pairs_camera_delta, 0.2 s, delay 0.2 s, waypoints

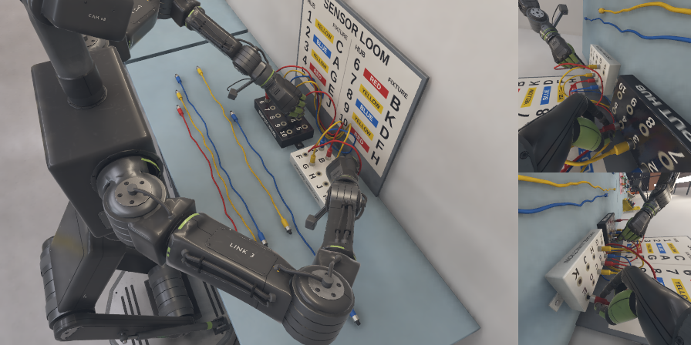R 242 21 1022, 63 16 76, -42 -75 50, 2, tips 18 34 124, 16 58 125, 6 44 65, -10 42 58, -21 41 53. L 121 -186 1180, 61 16 77, -43 -76 50, 2, tips 19 -34 124, 16 -58 126, 7 -45 64, -10 -43 57, -22 -42 51. Base. Camera 896, 0 -61 -79

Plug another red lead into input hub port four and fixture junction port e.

R: position x=-4 y=+4 z=+2 rotation rx=+1.0 ry=+1.7 rz=-1.7 grip=-2 thumb thumb_x=-2 thumb_y=+14 thumb_z=-4 index index_x=+2 index_y=-13 index_z=-5 middle middle_x=+0 middle_y=+1 middle_z=-1 ring ring_x=+0 ring_y=+1 ring_z=-2 little little_x=+0 little_y=+1 little_z=-1 | L: position x=-4 y=+1 z=+2 rotation rx=+1.5 ry=+2.2 rz=-1.7 grip=-2 thumb thumb_x=+1 thumb_y=-14 thumb_z=-4 index index_x=+3 index_y=+16 index_z=-6 middle middle_x=+0 middle_y=+0 middle_z=-1 ring ring_x=+0 ring_y=-1 ring_z=-1 little little_x=+0 little_y=+0 little_z=+0 | base forward=+0 left=+0 turn_left=+0.0
